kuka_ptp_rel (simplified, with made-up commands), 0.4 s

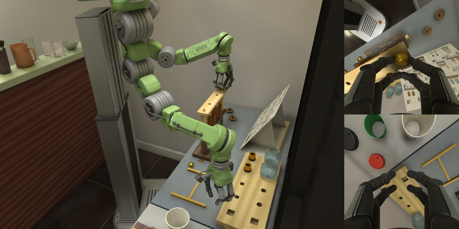R joints 46 -4 38 63 140 118 -25, 369 -502 153, 0 0 -100, -48 88 0, 24, tips 19 -20 146, 18 20 147, -18 20 146, -18 -20 147. L joints -4 -22 67 66 130 140 -14, 468 153 273, 4 -6 -100, 83 56 0, 21, tips 18 18 145, 18 -19 146, -18 -5 140, -18 5 141. Torso joints 843. Base. Camera 277 -1140 878, -7 86 -51, 100 5 -6

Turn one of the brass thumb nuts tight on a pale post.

L: PTP_REL {A1 0.07, A2 -0.62, A3 1.22, A4 -0.92, A5 0.22, A6 -0.01, A7 -5.08}
L: GRIP(6.2)
